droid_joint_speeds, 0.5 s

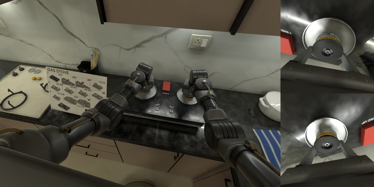R joints 49 -5 -15 46 4 -76 21, 746 -161 133, 34 -6 -94, 17 99 0, 77. L joints 46 -6 -17 51 4 -78 23, 730 144 129, 34 6 -94, -17 99 0, 94. Torso joints 938. Base. Camera 126 19 770, 63 16 -76, 25 -97 0

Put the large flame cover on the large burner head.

[0.00, 0.00, 0.00, -0.01, 0.00, 0.01, 0.00, 0.34, 0.00, 0.00, 0.00, -0.01, 0.00, 0.00, 0.00, 0.19, 0.000, 0.000, 0.000, 0.000]
